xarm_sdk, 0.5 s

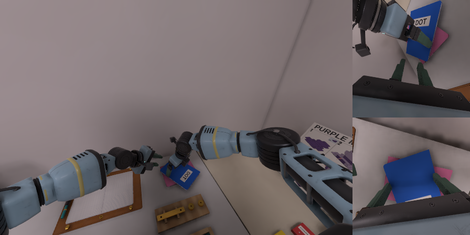R 620 -172 32, 24 13 -96, 49 -87 0, 110. L 631 -80 100, 33 -69 -64, -28 58 -76, 32. Base. Camera 171 -28 596, 83 -27 -49, -31 -95 0
right.set_servo_cartesian([620.2, -172.2, 31.8, -180.0, -15.7, 29.5])
right.set_gripper_position(847)
left.set_servo_cartesian([630.7, -79.6, 99.6, -130.1, -0.2, -154.1])
left.set_gripper_position(251)
base.move(0.0, 0.0, 0.0)

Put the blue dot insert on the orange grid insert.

right.set_servo_cartesian([593.4, -179.8, 24.8, -179.6, -15.4, 34.4])
left.set_servo_cartesian([630.5, -79.4, 99.1, -130.2, -0.2, -154.0])
base.move(-0.1, 0.0, 0.0)
